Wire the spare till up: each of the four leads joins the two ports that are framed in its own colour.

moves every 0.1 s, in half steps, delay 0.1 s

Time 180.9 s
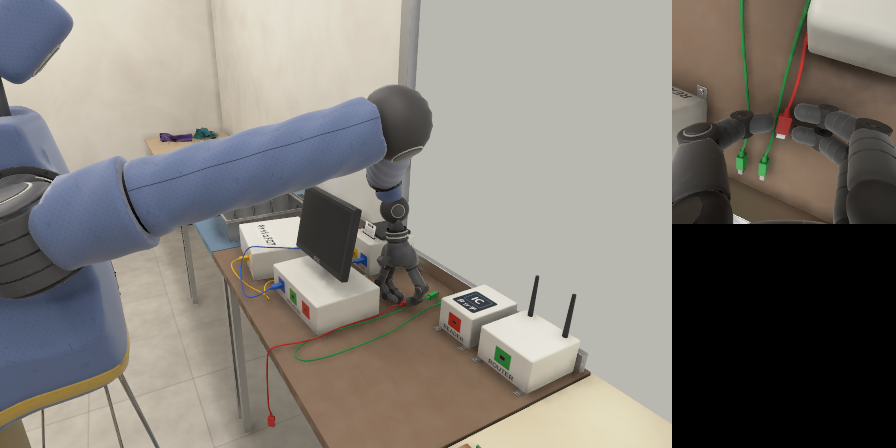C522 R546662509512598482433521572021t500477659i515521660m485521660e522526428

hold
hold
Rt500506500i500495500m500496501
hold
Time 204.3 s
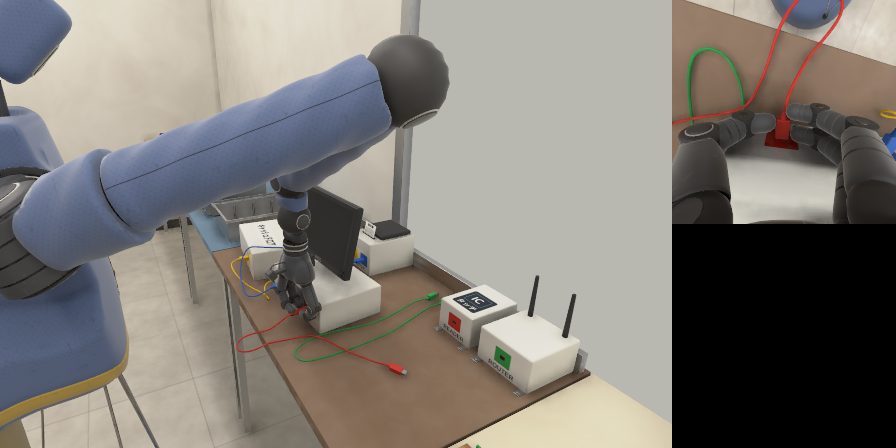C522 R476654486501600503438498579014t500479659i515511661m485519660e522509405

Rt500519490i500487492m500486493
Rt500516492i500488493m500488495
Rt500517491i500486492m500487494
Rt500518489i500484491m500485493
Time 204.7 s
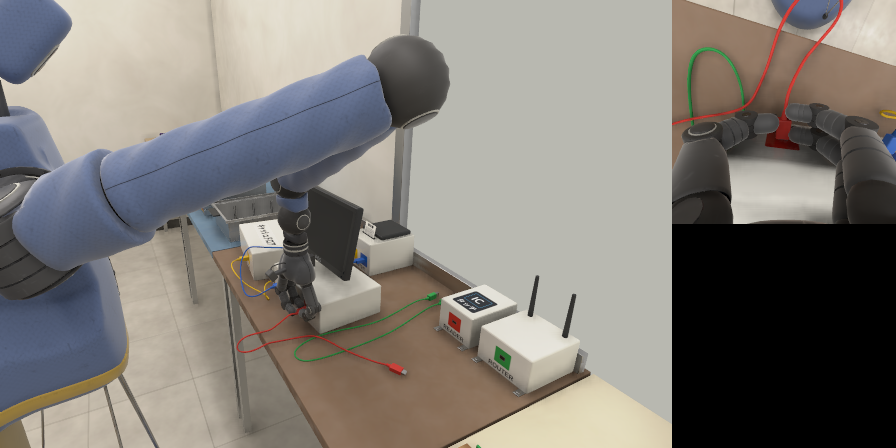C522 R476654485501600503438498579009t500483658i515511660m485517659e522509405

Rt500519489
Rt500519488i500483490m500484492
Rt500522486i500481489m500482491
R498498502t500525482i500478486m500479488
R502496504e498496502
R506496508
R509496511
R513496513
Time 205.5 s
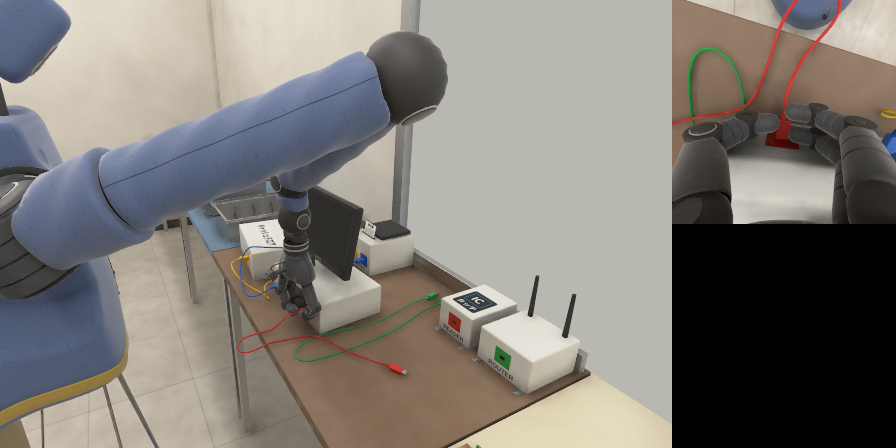C522 R477654486500600503438498579008t500483658i515510660m485516659e522508406

R511496513500500498500
hold
R509496511
hold
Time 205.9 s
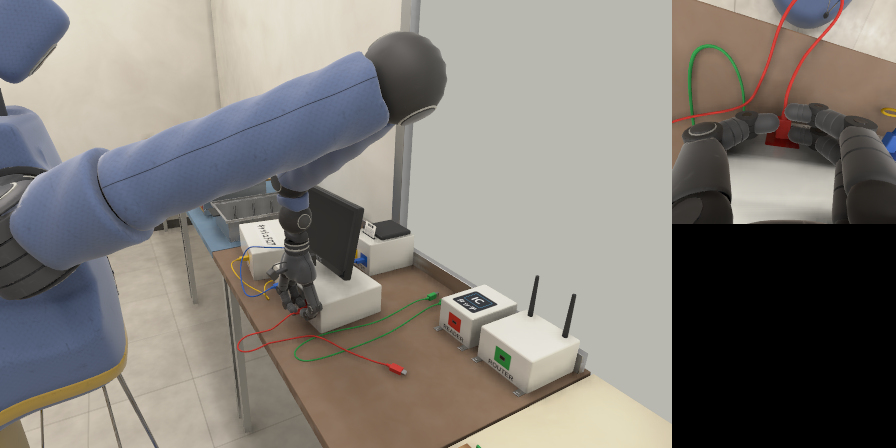C522 R477654486501600503438499579008t500483658i515510660m485516659e522508406

hold
hold
hold
hold
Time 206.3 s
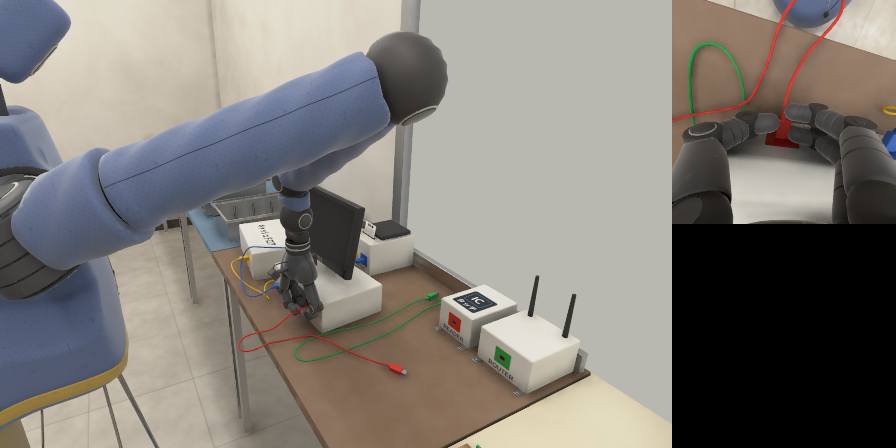C522 R478654486501600503438498579008t500483658i515510660m485516659e522508406

hold
R500498504
R498498504
R494498502
R492498500
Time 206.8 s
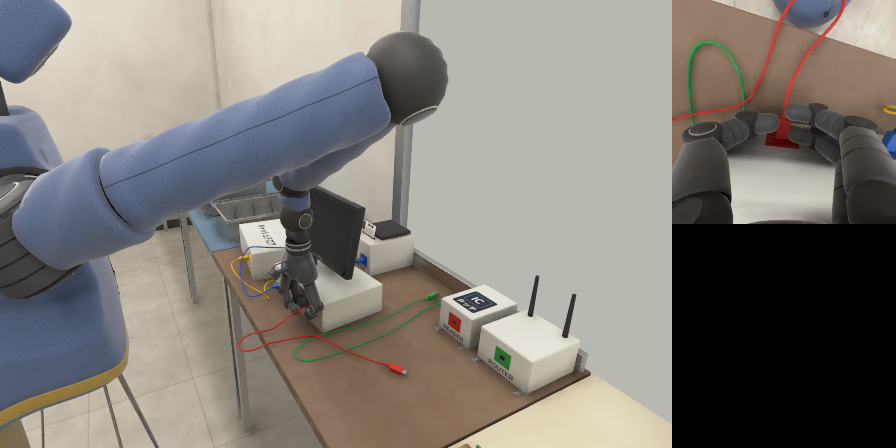C522 R478654486501600503438499579008t500483658i515510660m485516659e522508406

hold
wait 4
Rt500523484i500481488m500481489
Rt500513492i500493494m500490495
Rt500499498i500506499m500501499
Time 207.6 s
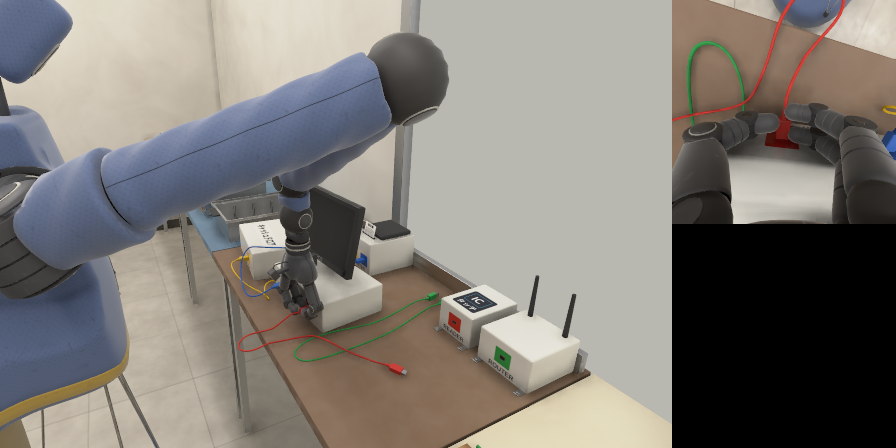C522 R478654486501600503438498579008t500483658i515510660m485516659e522508406

Rt500494500i500511500m500505500
Rt500494501i500511501m500506501
Rt500495501i500509501m500505501
R498498500t500498500i500503500m500502500
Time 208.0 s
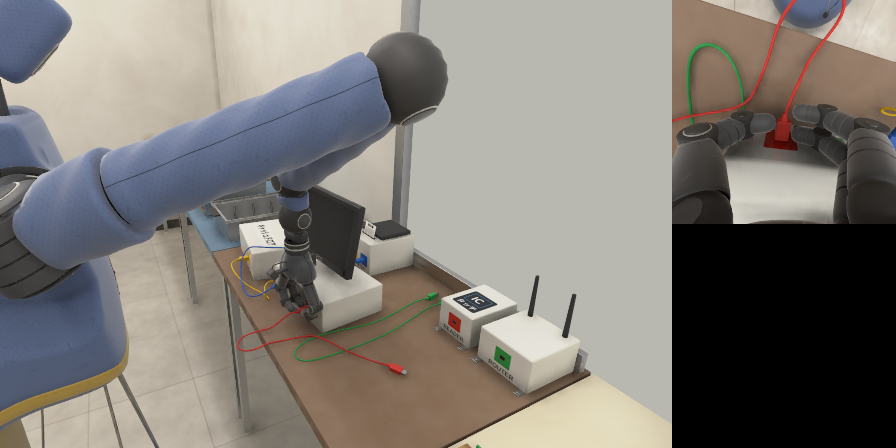C522 R477654486501600503438498579021t500477658i515521660m485521660e522508406

hold
Rt500501500i500499500m500499500
Ri500499500
Ri500499500
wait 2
R496482500
R494468498
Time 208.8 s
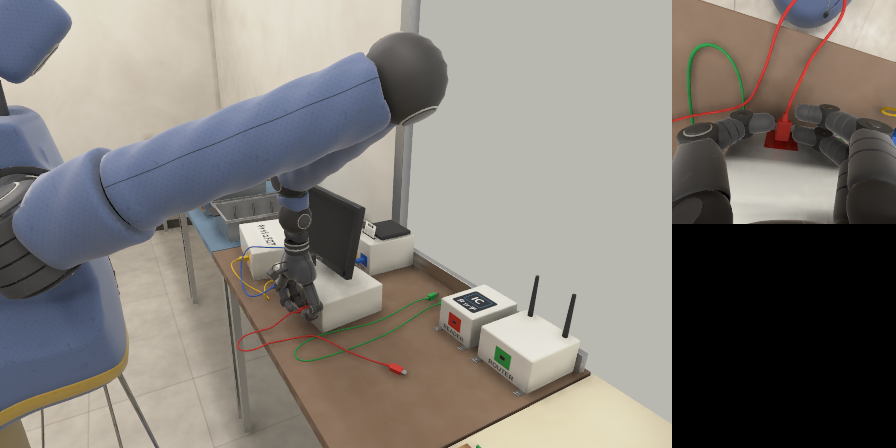C522 R477654486501600503438499579022t500477658i515522660m485521660e522508406

R494460492500502500500
R499460482500506500500
R506460468500512500500e493472450
R514462455500518500500
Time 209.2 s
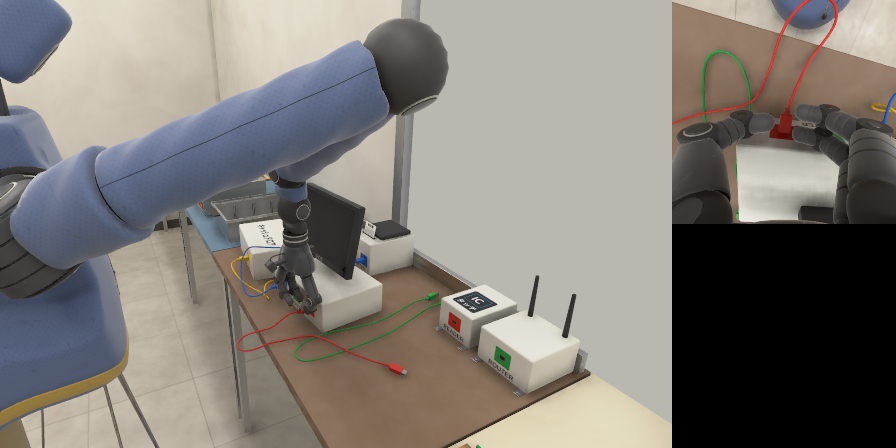C522 R477647484501600503440498580022t500477658i515522660m485521660e520503401

R527464437498528500500
R544470426498538502500
R566482423498548502500e498508386
R584496426498554500500e498516392
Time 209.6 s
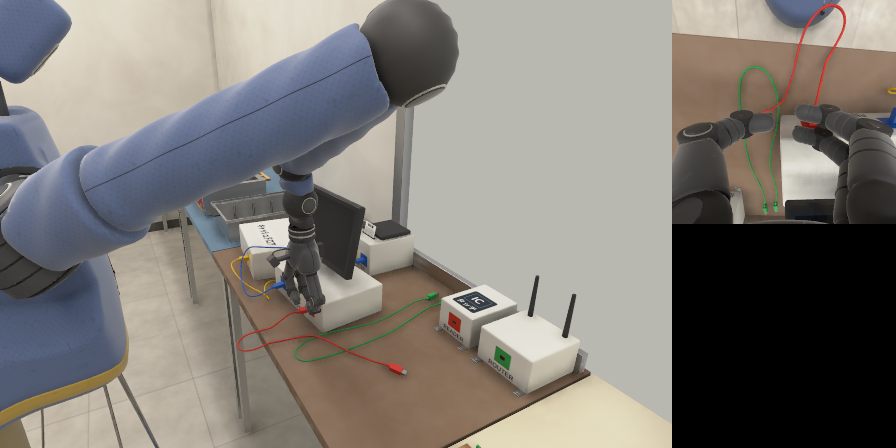C522 R482640474502600502453499588022t500477658i515522660m485521660e519500383

R595508437498558500500e499526404
R601516445498558500500e509558408
R605524449498558500500e512576417
R605532453498556500500
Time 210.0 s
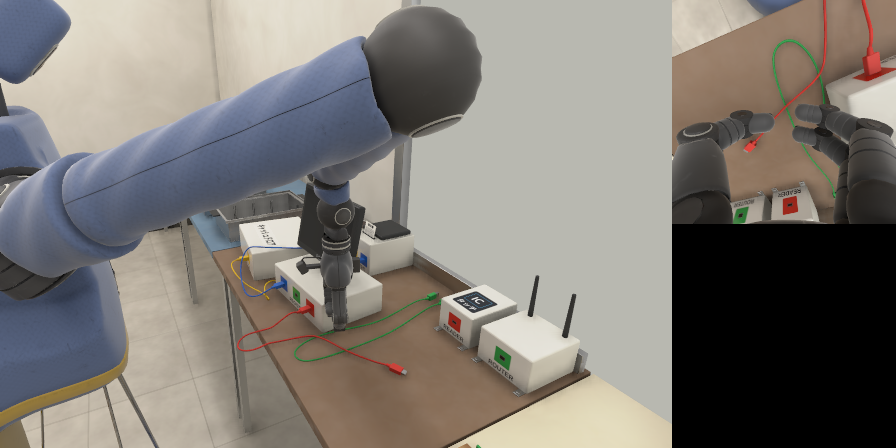C522 R503641458501600501497499600022t500477658i515522660m485521660e520506361

R596540459498550500500
R584544464498542498500e510572456
R557546475498528498500e512570469
R533544486500512498500
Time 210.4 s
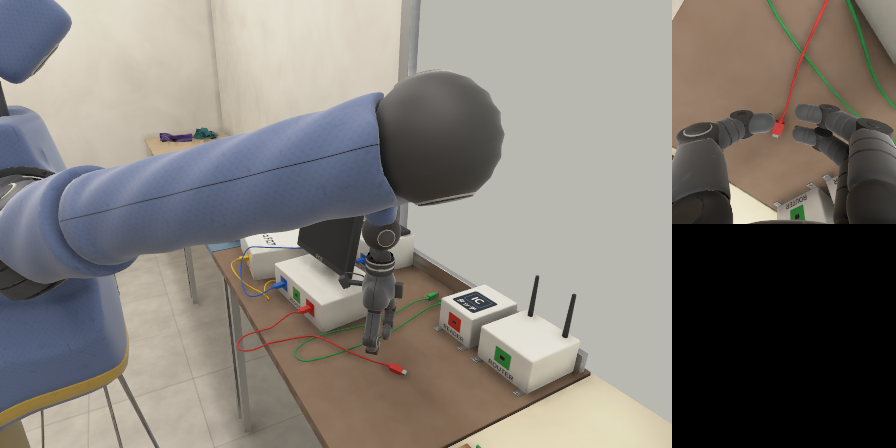C522 R524649448500600500533500594022t500477658i515522660m485521660e521520349

R512524497
R502506502
hold
hold
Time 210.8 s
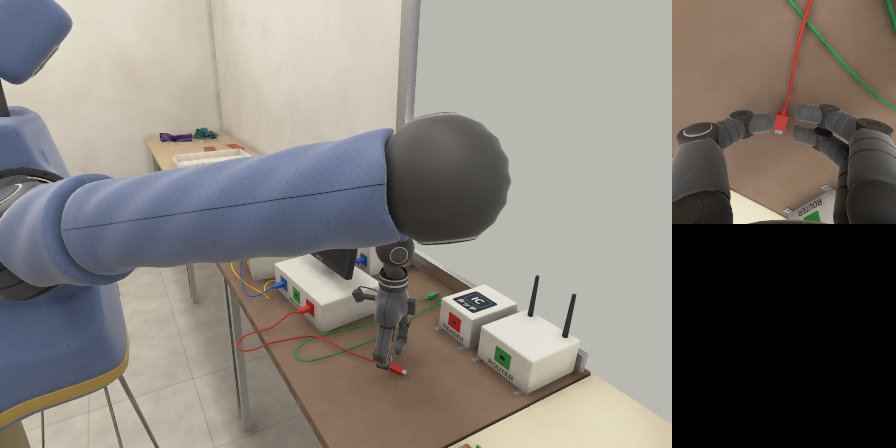C522 R529656446500600500538500592022t500477658i515522660m485521660e522526347

R498498500
hold
hold
hold
R500506496
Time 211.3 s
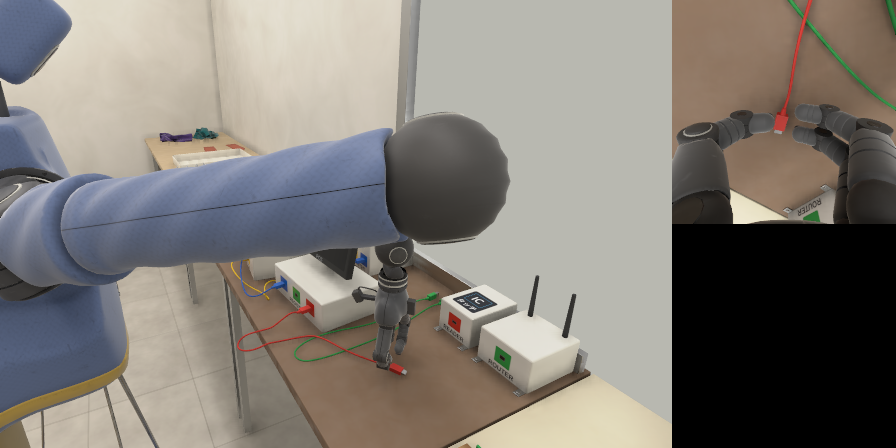C522 R529656446500600500538500592022t500477658i515522660m485521660e522526347

R502516492
R504522492500502500500
R502522494
R500522498
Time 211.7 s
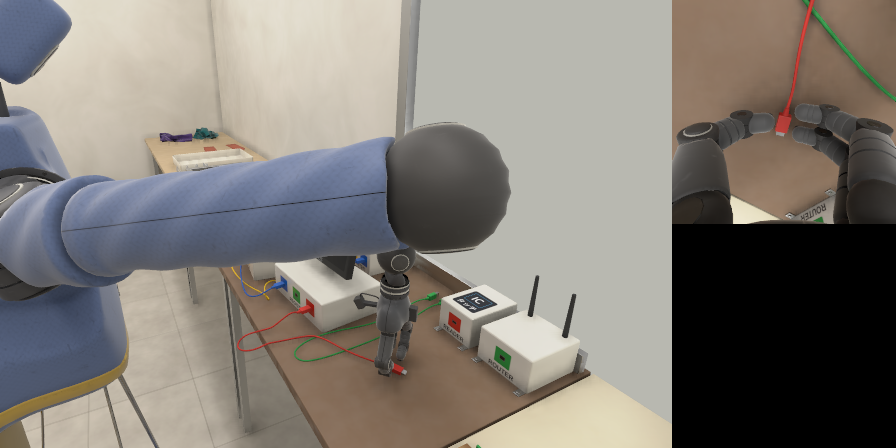C522 R530660445500600500539500592022t500477658i515522660m485521660e523528347

R498520500
R496512502
hold
hold
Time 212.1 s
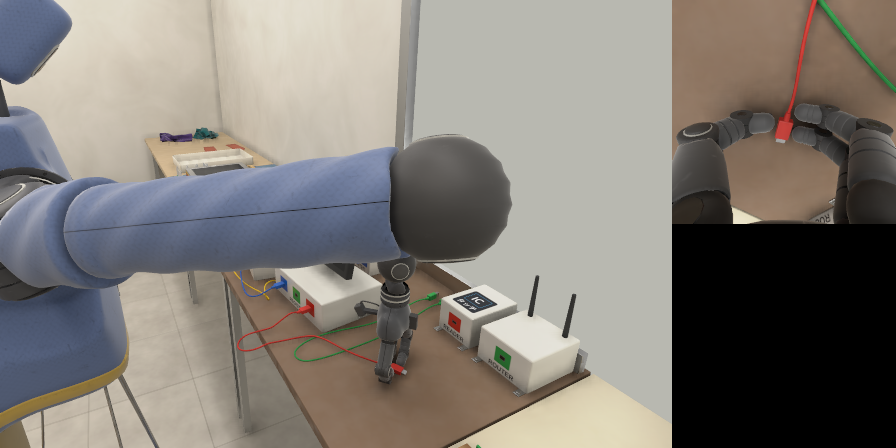C522 R530664445500600500539500592022t500477658i515522660m485521660e523531347

Rt500503500i500496500m500496500
Rt500504500i500495500m500495500
Rm500495500
Rt500503500i500495500m500496500
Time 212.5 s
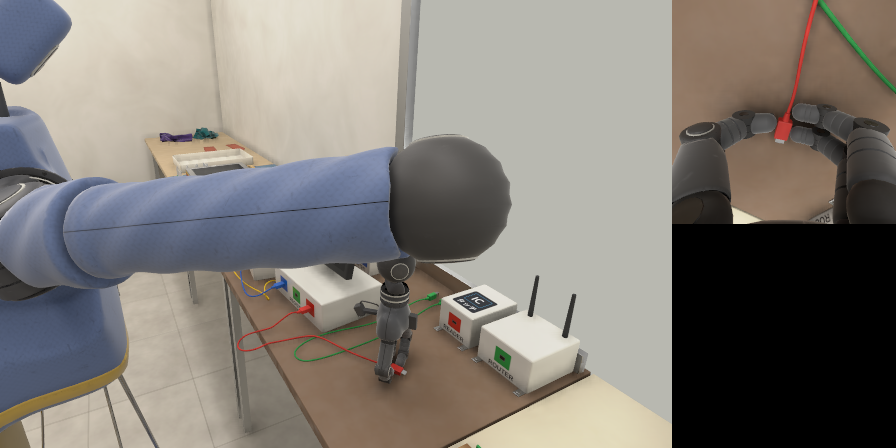C522 R530664445500600500539500592016t500480658i515518660m485518660e523531347

Rt500498500i500500501m500500501
Rt500502499i500498499m500497499
Rt500506497i500495497m500494497
Rt500509495i500493496m500492496
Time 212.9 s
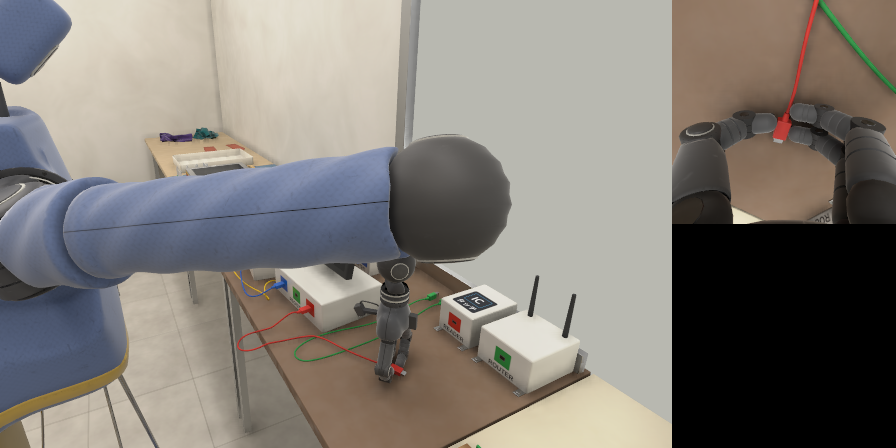C522 R530664445500600500539499592013t500481658i515516660m485516660e523531347

Rt500508496i500493497
hold
hold
Rm500492497
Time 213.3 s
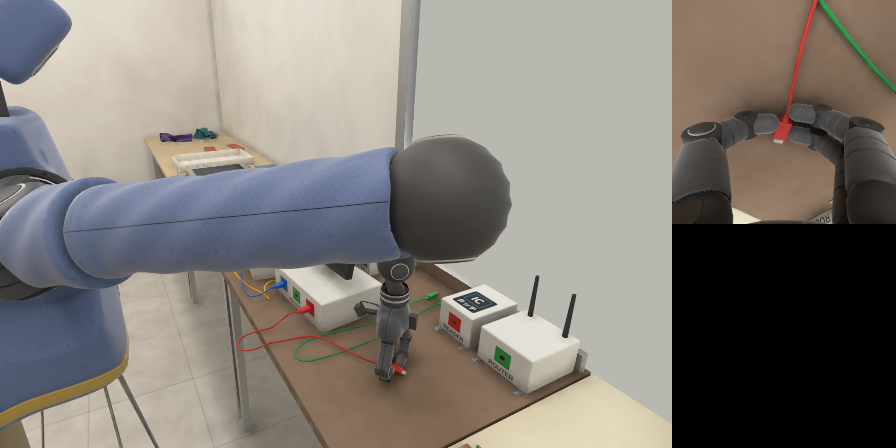C522 R530664445500600500539500592010t500483657i515514659m485515660e523531347

Rt500508497
hold
hold
R500474502500496500500e496484500
R506450506500490500500
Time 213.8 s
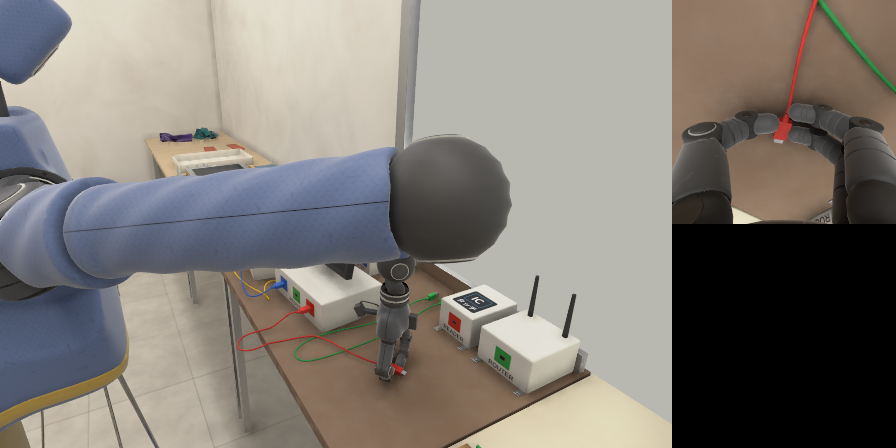C522 R530663445500600500539500592010t500483657i515514659m485516660e523531347

R523434521500470498500
R538438536500450498500
R552448545500434498500e502464540
R557464549500428496500e503466548
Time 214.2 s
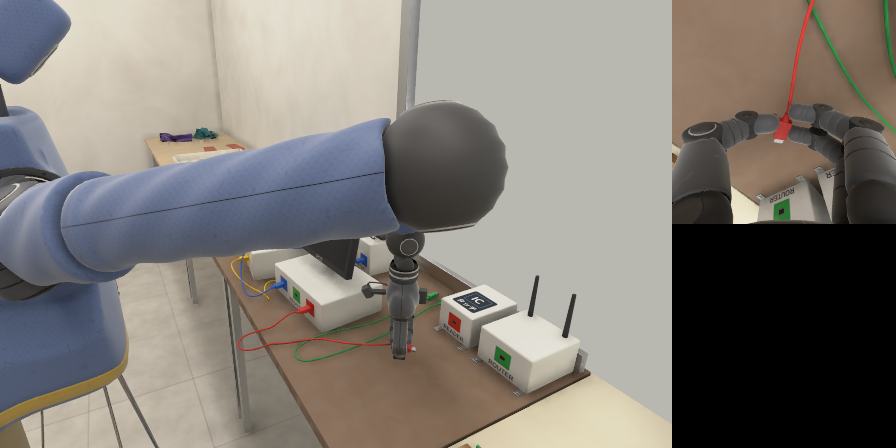C522 R536651450501600501513499599010t500483657i515514659m485516660e522524349

R559476551500424496500
R559490551500426496500e514508545
R561504549502430496500e518530541
R558518545502438498500
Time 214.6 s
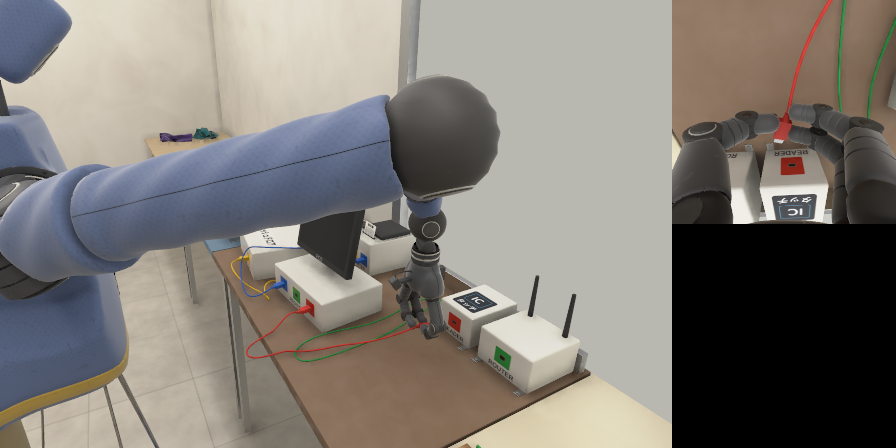C522 R548647459502600502465499594010t500483657i515514659m485516660e524519360

R548526535502458498500
R535528524500480498500
R515518513
R502504504
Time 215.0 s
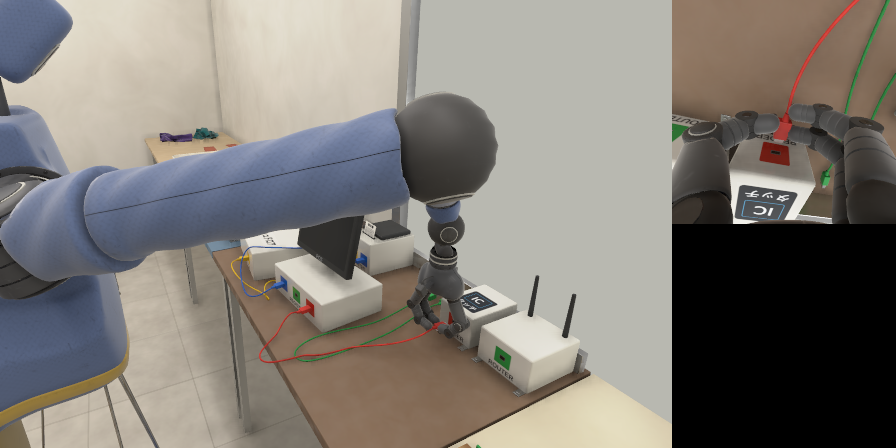C522 R560654467501600503437498578010t500483657i515514659m485516660e527523369

R498496500502500498500
hold
hold
hold
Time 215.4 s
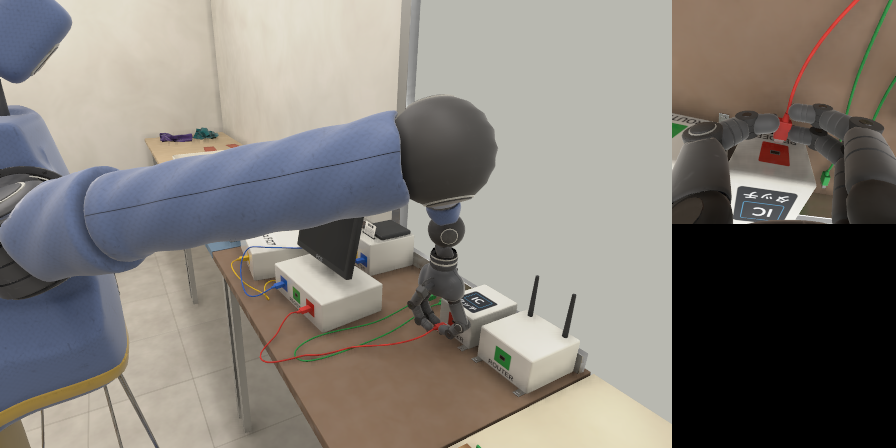C522 R560654468501600504437498577010t500483657i515514659m485516660e527524369

R506496504
R514494509
R515494511
R512496509
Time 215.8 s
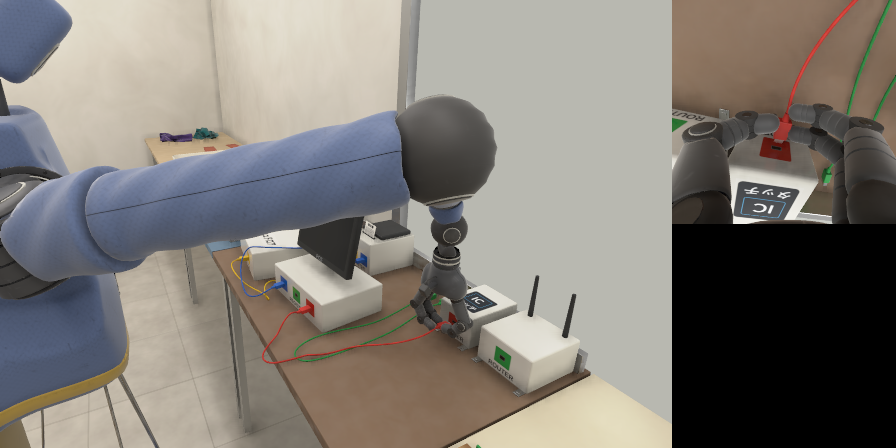C522 R562654469501600504437498577010t500483657i515514659m485516660e527524370

R508498504
R504498504
R502498504
R502496504
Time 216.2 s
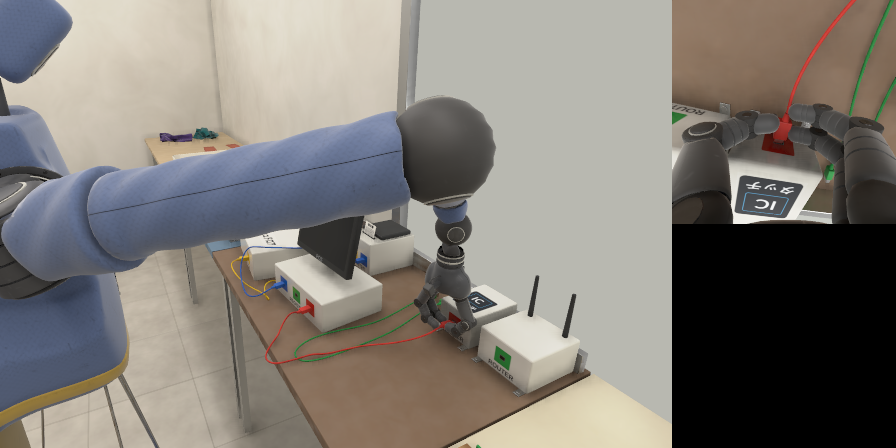C522 R564654470501600504437498578010t500483657i515514659m485516660e527525372

R502496504t500506498i500494498
R504496504i500495498m500493497
Rt500507497i500494497m500492496
Rt500508496i500493497m500491496
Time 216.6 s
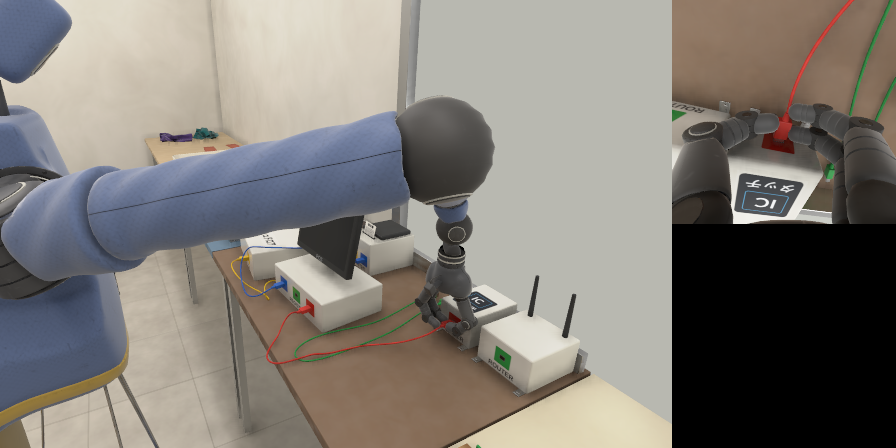C522 R565654470501600504437498577010t500483658i515515660m485516661e528525373

hold
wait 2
R502496502500508500500t500514492i500488494m500486493
R502496502500514500500t500522486i500481489m500479488
R504496504t500524484i500479488m500477486
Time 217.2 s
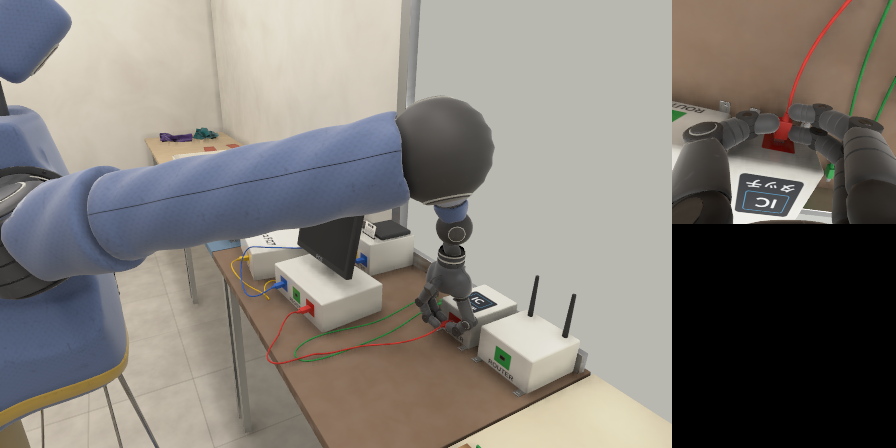C522 R565654470502600504438498579009t500484657i515514660m485516661e528525373

R508494506500504500500
R510494507i500479488m500476486
R514494509
R515494511e501498518
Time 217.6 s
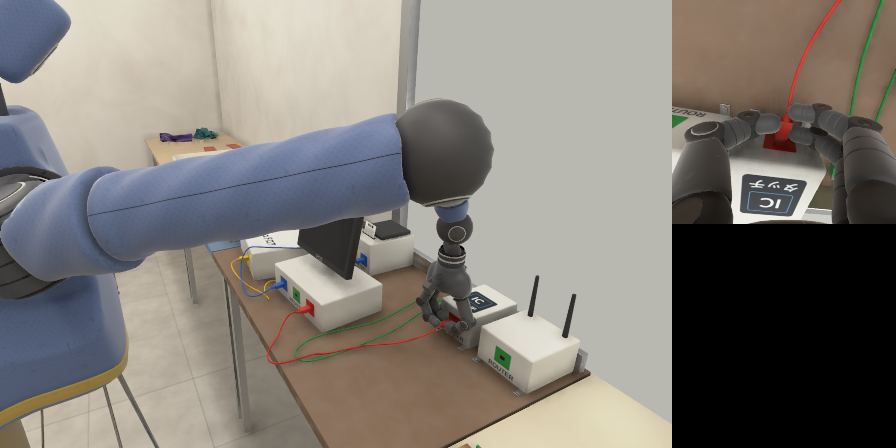C522 R565654470501600504442498581008t500485657i515514659m485516660e528526373

R517494511
hold
R520494509
hold
